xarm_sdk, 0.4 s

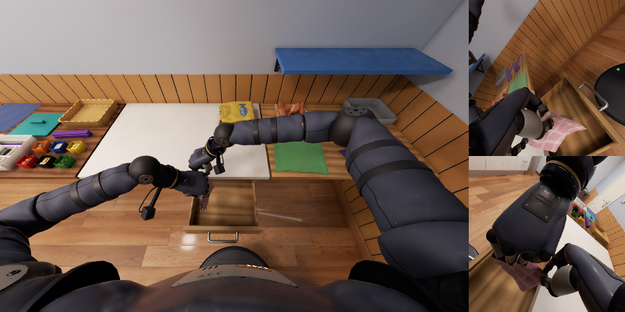R 433 119 929, 0 -5 -100, -1 100 -5, 0, tips 16 40 123, 16 55 124, 7 45 63, -10 43 56, -22 42 51. L 345 120 928, 13 0 -99, -1 100 0, 0, tips 15 -40 123, 16 -56 124, 6 -45 63, -10 -43 57, -22 -42 51. Base. Head 0 53. Camera 124 0 1462, 60 0 -80, 0 -100 0
right.set_servo_cartesian([432.8, 118.7, 928.9, -177.2, -0.1, -179.5])
right.set_gripper_position(0)
right.move_thumb(15.6, 39.8, 122.9)
right.move_index(16.4, 55.0, 123.7)
right.move_middle(6.8, 44.8, 62.7)
right.move_ring(-10.5, 42.8, 56.1)
right.move_little(-21.9, 41.8, 51.1)
left.set_servo_cartesian([345.1, 120.4, 928.0, 179.8, 7.7, -179.5])
left.set_gripper_position(0)
left.move_thumb(15.0, -40.5, 123.3)
left.move_index(16.2, -55.8, 124.3)
left.move_middle(6.4, -44.8, 63.4)
left.move_ring(-10.4, -42.5, 56.9)
left.move_little(-22.0, -41.6, 51.1)
base.move(0.0, 0.0, 0.0)
head.move(-0.1, 53.3)

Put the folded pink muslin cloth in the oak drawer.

right.set_servo_cartesian([416.4, 136.4, 903.1, -177.2, -0.2, -179.0])
right.move_thumb(17.0, 52.0, 118.3)
right.move_index(18.1, 44.0, 119.5)
right.move_middle(6.8, 44.9, 62.7)
right.move_ring(-10.7, 42.8, 55.9)
right.move_little(-21.2, 41.0, 51.8)
left.set_servo_cartesian([327.5, 136.2, 901.9, 179.8, 7.7, -178.7])
left.set_gripper_position(2)
left.move_thumb(15.2, -44.2, 122.0)
left.move_index(16.6, -52.7, 122.6)
left.move_middle(6.4, -44.8, 64.0)
left.move_ring(-10.5, -42.6, 57.0)
left.move_little(-21.3, -40.9, 51.3)
